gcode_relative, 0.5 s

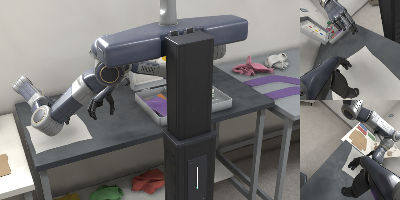R 310 183 103, 0 0 -100, 1 100 0, 63, tips 15 8 125, 24 85 126, 7 86 125, -10 40 66, -21 39 60. L 424 364 51, -1 0 -100, 2 100 0, 68, tips 15 -5 124, 23 -88 125, 6 -89 125, -10 -40 66, -22 -39 60. Base. Camera -1145 629 924, 81 -38 -45, -44 -90 -3

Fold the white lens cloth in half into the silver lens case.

T1 G91 G1 X12.9 Y73.6 Z-18.8 A-0.4 B0.2 C0.1 S67.9
T1 M100 (thumb) -0.1 -2.3 0.0
T1 M100 (index) 0.0 2.8 0.0
T1 M100 (middle) 0.0 2.5 0.0
T2 G91 G1 X38.2 Y0.8 Z-2.2 A0.0 B0.0 C0.0 S70.7
T2 M100 (index) 0.1 -1.2 0.0
T2 M100 (middle) 0.0 -1.1 0.0
